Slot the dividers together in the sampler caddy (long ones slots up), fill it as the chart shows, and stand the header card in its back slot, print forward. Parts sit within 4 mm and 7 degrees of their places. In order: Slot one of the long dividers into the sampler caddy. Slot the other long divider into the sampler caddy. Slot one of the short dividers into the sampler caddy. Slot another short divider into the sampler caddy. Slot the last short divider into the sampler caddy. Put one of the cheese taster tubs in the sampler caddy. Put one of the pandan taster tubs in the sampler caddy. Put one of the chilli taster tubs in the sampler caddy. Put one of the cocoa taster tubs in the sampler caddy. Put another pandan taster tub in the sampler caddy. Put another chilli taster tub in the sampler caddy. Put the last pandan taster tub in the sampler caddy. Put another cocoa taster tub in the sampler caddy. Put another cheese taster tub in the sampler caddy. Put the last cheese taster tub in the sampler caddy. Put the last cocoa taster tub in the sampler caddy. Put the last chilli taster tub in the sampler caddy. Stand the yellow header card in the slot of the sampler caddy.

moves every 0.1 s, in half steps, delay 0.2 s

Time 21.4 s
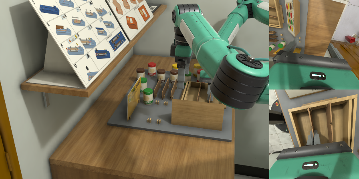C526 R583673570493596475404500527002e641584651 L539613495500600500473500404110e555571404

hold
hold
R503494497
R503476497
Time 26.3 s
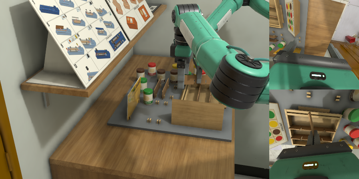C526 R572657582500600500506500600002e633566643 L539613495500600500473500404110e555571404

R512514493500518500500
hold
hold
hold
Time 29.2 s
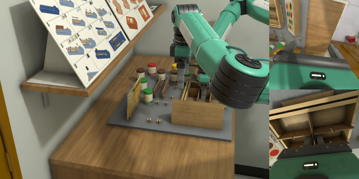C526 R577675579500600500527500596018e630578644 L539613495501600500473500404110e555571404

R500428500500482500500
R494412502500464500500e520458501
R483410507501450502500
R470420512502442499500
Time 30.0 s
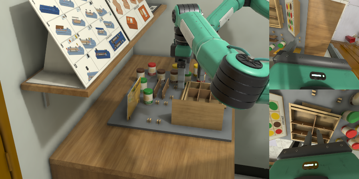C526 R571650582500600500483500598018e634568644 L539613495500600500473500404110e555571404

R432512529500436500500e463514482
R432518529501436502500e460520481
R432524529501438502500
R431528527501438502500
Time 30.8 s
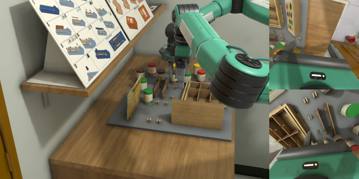C526 R542655594501600500412501548018e621575638 L539613495500600500473500404110e555571404

R491516504501486502500
hold
hold
R502498499500500500500
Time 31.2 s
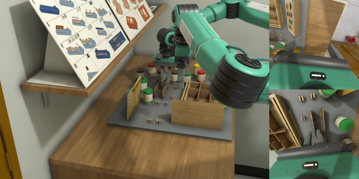C526 R535661597500600500404500528018e616580635 L539613495500600500473500404110e555571404

hold
hold
R502510499
R503524501
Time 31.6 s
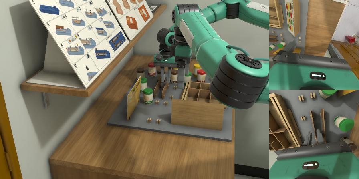C526 R535661597500600500404500527018e616580635 L539613495500600500473500404110e555571404

R501538502
R501544502
R502546499e486520491
R502540499
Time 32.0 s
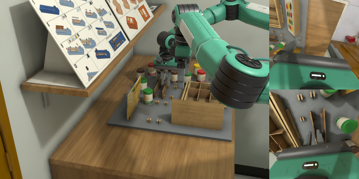C526 R535666597500600500404500527018e616583635 L539613495500600500473500404110e555571404

R501526497
R502514499500500500482
hold
hold
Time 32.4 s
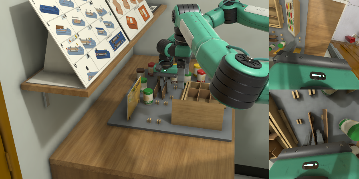C526 R535675597500600500404500527018e614586634 L539613495500600500473500404110e555571404

R503498501
R503494501
R504478499
R507458497500506500500
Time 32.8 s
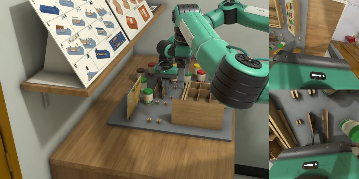C526 R535675597500600500404500527002e614586634 L539613495500600500473500404110e555571404

R526446496500528500500
R549446494500550500500
R565456492500564500500
R572468493500568500500e542472526
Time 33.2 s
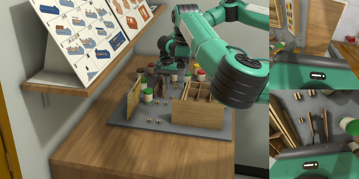C526 R537669597500600500406500535002e616583636 L539613495500600500473500404110e555571404

R572476493499570498500e541472523
R570480492499570498500
R570484492499570498500
R570484492500570500500
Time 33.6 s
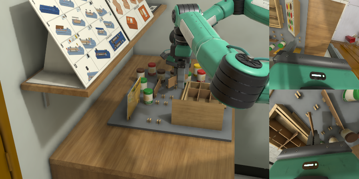C526 R550661595499600500433500574002e626576642 L539613495500600500473500404110e555571404

R572486493500570500500
R574488493500568500500
R576492492500568500500e543490518
R572498491499562498500
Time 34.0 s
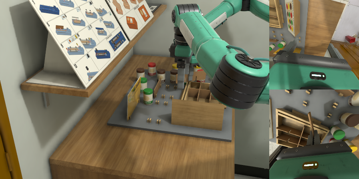C526 R565658594500600500476500597002e636574647 L539613495500600500473500404110e555571404

R555508492499548498500
R538514494500534500500
R518510497500518500500
R508504499
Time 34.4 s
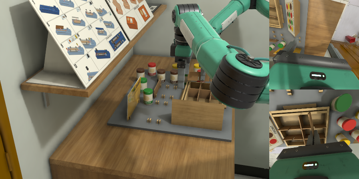C526 R579658593500600500519500598002e645573651 L539613495500600500473500404110e555571404

hold
hold
R502502495
R502508495
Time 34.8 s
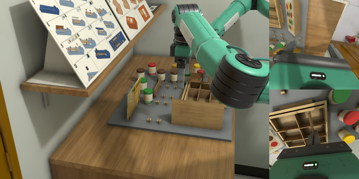C526 R581660592500600500527500596002e646574651 L539613495500600500473500404110e555571404

R502512495
R501516497
R502524499
R502530499
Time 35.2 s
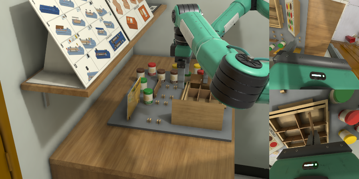C526 R581661592500600500527500596002e646574651 L539613495500600500473500404110e555571404

R502534499
R500536500
R502538499
R502534499e483510494
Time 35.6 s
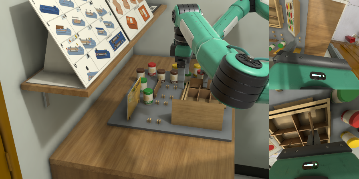C526 R581667592500600500527500596002e644577651 L539613495500600500473500404110e555571404

R502522499
R502514499
hold
hold
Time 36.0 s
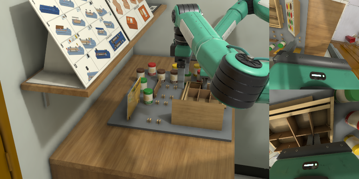C526 R581674592500600500527500596002e642579651 L539613495500600500473500404110e555571404

hold
R504508499500500500516
hold
hold
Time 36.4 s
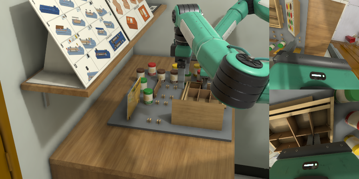C526 R581674592500600500527500596002e642579651 L539613495500600500473500404110e555571404

hold
R501484497
R501464497
R502438499
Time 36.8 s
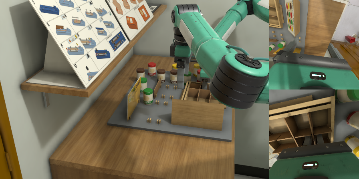C526 R581675592500600500527500596018e642579651 L539613495500600500473500404110e555571404

R502414499
R494408500501490502500e516462498
R477418502501474504500
R455442507502458506500
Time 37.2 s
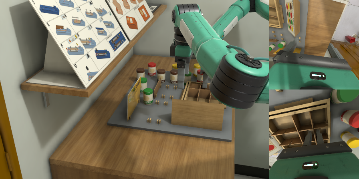C526 R581664592500600500527500596018e645576651 L539613495500600500473500404110e555571404

R433464511501444508500
R421486511499440509500
R417496513498438511500e462506485
R423502511498438511500
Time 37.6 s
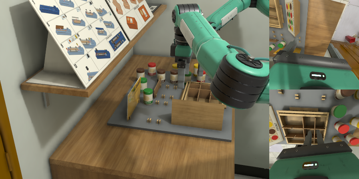C526 R572651593496600500500500600018e644571650 L539613495500600500473500404110e555571404

R426504509498436511500
R426508509495436510500
R426510509493438509500
R424512510493438509500
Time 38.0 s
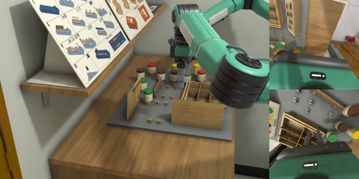C526 R555651596490599495456500590018e637573647 L539613495500600500473500404110e555571404

R424514510493438509500
R426516509493438509500e446530472
R428520509492442507500
R440522506493450505500
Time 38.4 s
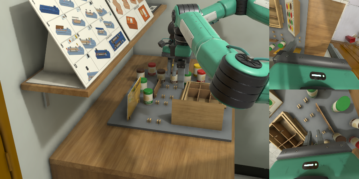C526 R539654598489598484422501562018e629579644 L539613495500600500473500404110e555571404

R461526504495464504500
R479520502497478503500
R494510500
hold
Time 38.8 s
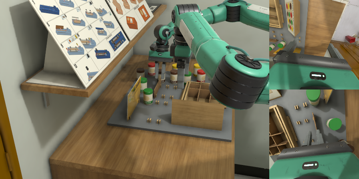C526 R527659600493597476405501531018e619586638 L539613495500600500473500404110e555571404

hold
hold
R500510500
R500524500
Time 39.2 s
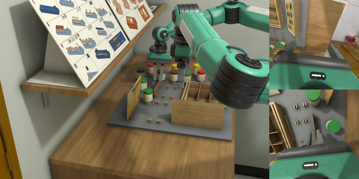C526 R526661600493597475404500527018e618587638 L539613495500600500473500404110e555571404

R501538497
R500546494
R500546494
R500542494
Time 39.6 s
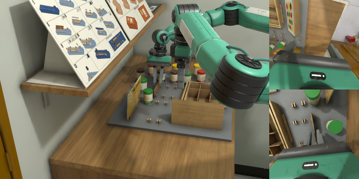C526 R525666600493597475404500527018e617590637 L539613495500600500473500404110e555571404

R500526496
R503514497500500500482
R502504499
R502500499
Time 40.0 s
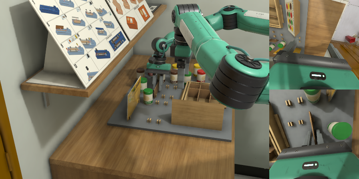C526 R525674599493597475404500527018e616594636 L539613495500600500473500404110e555571404

hold
R502496499
R502480499
R505460496500496500500
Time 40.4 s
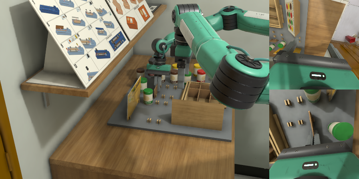C526 R525675599493597475404500527002e616595636 L539613495500600500473500404110e555571404

R521440488500480500500
R538434477500460500500e508466505
R557442465500446500500e512472508
R572456453502438499500e512480508
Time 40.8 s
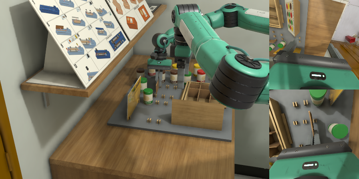C526 R527666597495597474402500518002e617592637 L539613495500600500473500404110e555571404

R577472451502438499500e514488509
R576480451500438500500
R576486453499438498500
R577490455499438498500
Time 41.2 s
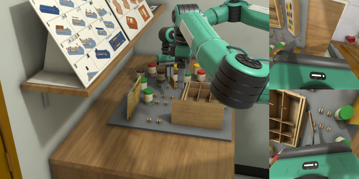C526 R541658588506597476403500476002e621586640 L539613495500600500473500404110e555571404

R574492454500438500500
R576494453500438500500
R576496453501438497500e494494496
R576498453501440497500e491490493
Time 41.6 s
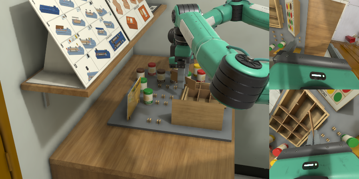C526 R557656579516597480424499435002e624585641 L539613495500600500473500404110e555571404

R576502453500442500500
R573508455500448500500
R555514466500460500500
R534516478499474498500
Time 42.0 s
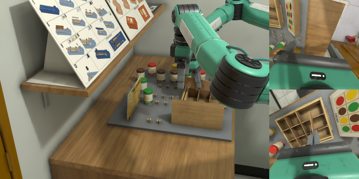C526 R572657569523597489458500409002e623584641 L539613495500600500473500404110e555571404

R516512492499488498500
R506504498500496500500
hold
hold
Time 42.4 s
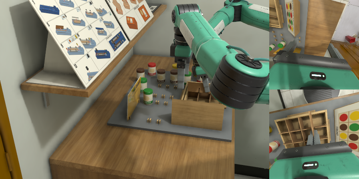C526 R578660565525596493473500404002e622585640 L539613495500600500473500404110e555571404

R501502497
R499508496
R499512498
R500516500
R502524499
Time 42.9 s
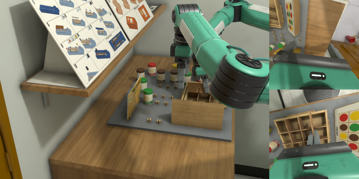C526 R578660565525597493473500404002e621586640 L539613495500600500473500404110e555571404

R502532499
R502536499e492514495
R502538499
R502536499
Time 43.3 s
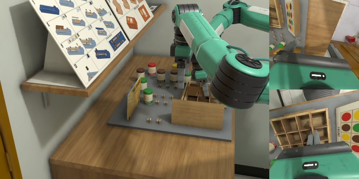C526 R578665565525597493473500404002e620589640 L539613495500600500473500404110e555571404

R502534499
R502526499
R500516500
R500510500
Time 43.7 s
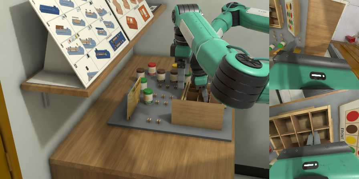C526 R578672565525597493473500404002e619591639 L539613495500600500473500404110e555571404

hold
hold
R502510499501500502516
hold
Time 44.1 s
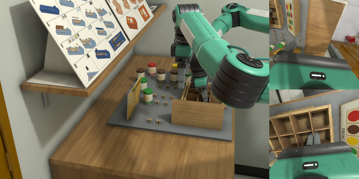C526 R578673565525596493473500404002e619592639 L539613495500600500473500404110e555571404

hold
R502498499
R502494499
R502474499
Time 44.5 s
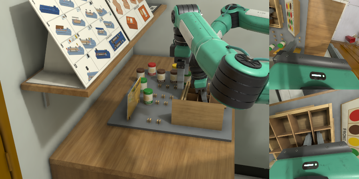C526 R578675565525597493473500404018e619593639 L539613495501600500473500404110e555571404

R502450499
R500422506
R498404516501500504540e519454510
R489408543502500506540e532452517
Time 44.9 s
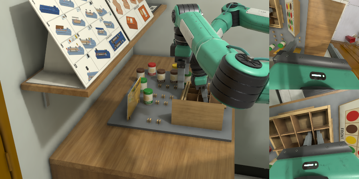C526 R578670565525597493473500404018e620591639 L539613495500600500473500404110e555571404

R481428572503500507540e544468526
R472450594501500508521e549482528
R470470604501500508500e549492528
R469486608504500509500e546500525
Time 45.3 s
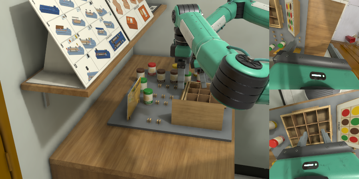C526 R575652573521598494473500404058e627582643 L539613495500600500473500404110e555571404

R468492611504500511500e543504522
R469498608504500509500e537504518
R467502609504500509500
R468504607504500511500
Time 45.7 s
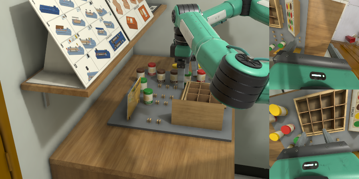C526 R568648596515599496473500404060e638581649 L539613495500600500473500404110e555571404

R469508608504500511500
R468508607504500509500
R468510605504500509500
R469514602504500509500
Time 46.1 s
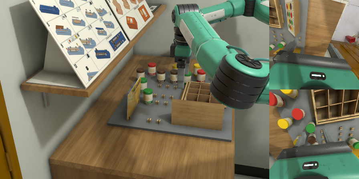C526 R562650619508600498473500404060e645583652 L539613495500600500473500404110e555571404

R472518594504500509500e496508500
R479520568
R488520541501500504500
R496514517
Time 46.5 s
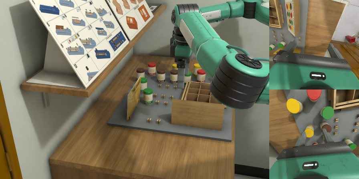C526 R555653640502600499473500404060e646586653 L539613495500600500473500404110e555571404

hold
hold
hold
hold
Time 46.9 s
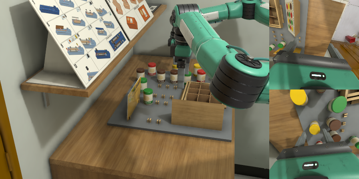C526 R553656646501600499473500404060e646587653 L539613495500600500473500404110e555571404

R501498497
R500498496
hold
hold
hold
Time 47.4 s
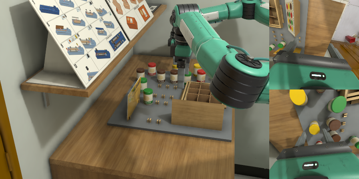C526 R553656646500600500473500404060e645587653 L539613495500600500473500404110e555571404

R503508497501500502500
R503522497
R503534497
R501536497
R501528497
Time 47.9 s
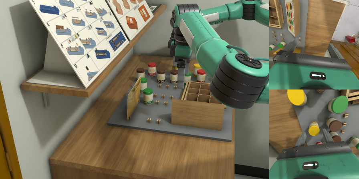C526 R553659646500600500473500404060e646588653 L539613495500600500473500404110e555571404

R501516497
R501506497
hold
hold
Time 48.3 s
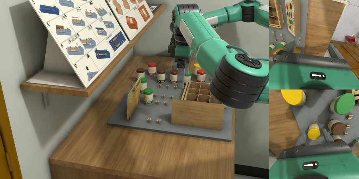C526 R553665646500600500473500404060e645590653 L539613495500600500473500404110e555571404

R502496499500500500479
hold
hold
hold
R501494497
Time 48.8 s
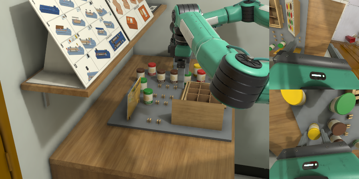C526 R553665646500600500473500404042e645590653 L539613495500600500473500404110e555571404

R501476497502500499496
R502454495
R508426486500500500500
R514412471
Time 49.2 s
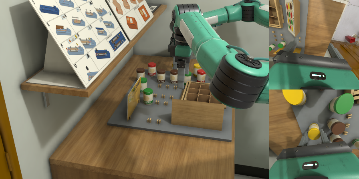C526 R553662646500600500473500404041e645590653 L539613495500600500473500404110e555571404

R524418446e513466501
R534440422
R539462406
R541482401
